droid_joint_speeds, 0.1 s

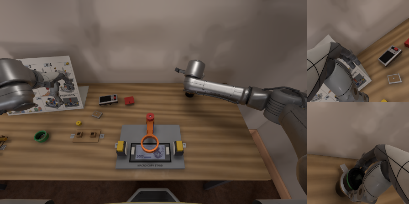R joints 54 42 -70 90 28 -82 100, 728 -235 76, 0 0 -100, 82 -57 0, 49, tips 13 17 134, 26 82 135, 7 82 135, -11 44 67. L joints 21 86 -37 132 44 -59 63, 542 391 213, 0 0 -100, -100 1 0, 73, tips 11 -7 134, 25 -96 136, 7 -95 135, -11 -43 71. Torso joints 787. Base. Head 0 52. Camera 131 1 679, 62 0 -79, 0 -100 0

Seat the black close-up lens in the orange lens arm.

[0.01, 0.01, 0.01, 0.02, 0.01, -0.01, -0.01, 0.67, 0.000, 0.000, 0.000, 0.000, 0.000, 0.000, 0.000, 0.000, 0.000, 0.000, 0.005, -0.018, 0.00, 0.00, 0.00, 0.00, 0.00, 0.00, 0.00, 0.30, 0.000, 0.000, 0.000, 0.000, 0.000, 0.000, 0.000, 0.000, 0.000, 0.000, 0.000, 0.000, 0.000, 0.000, 0.000, 0.00, 0.00, 0.00]
